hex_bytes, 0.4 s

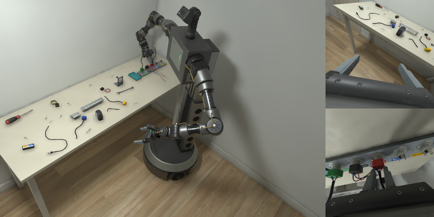R 52 1338 2117, 48 75 -45, 68 1 74, 22. L -7 1283 1114, -79 55 25, 28 -3 96, 110. Base. Camera 1404, 8 67 74, 99 -12 0

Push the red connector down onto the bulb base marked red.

7FC8037FB7F880380CAB5800800800800800800000800800800
